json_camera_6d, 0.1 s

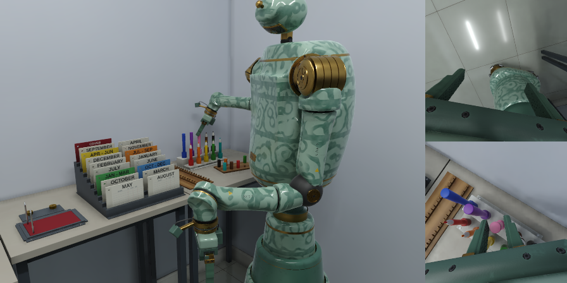R -78 -46 1783, -49 84 23, 7 -22 97, 28. L -18 353 896, 1 97 23, -18 -22 96, 110. Base. Camera 1321, -1 -97 -23
{"right": {"position": [-0.078, -0.046, 1.783], "rotation": [-0.870, -0.491, -0.049, 0.070, -0.221, 0.973], "gripper": 0.028}, "left": {"position": [-0.018, 0.353, 0.896], "rotation": [-0.984, 0.049, -0.173, -0.179, -0.221, 0.959], "gripper": 0.110}, "base": [0.000, 0.000, 0.000]}

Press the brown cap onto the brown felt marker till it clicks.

{"right": {"position": [-0.069, -0.053, 1.781], "rotation": [-0.870, -0.491, -0.049, 0.069, -0.221, 0.973], "gripper": 0.028}, "left": {"position": [-0.018, 0.354, 0.896], "rotation": [-0.984, 0.049, -0.173, -0.179, -0.221, 0.959], "gripper": 0.110}, "base": [0.000, 0.000, 0.000]}
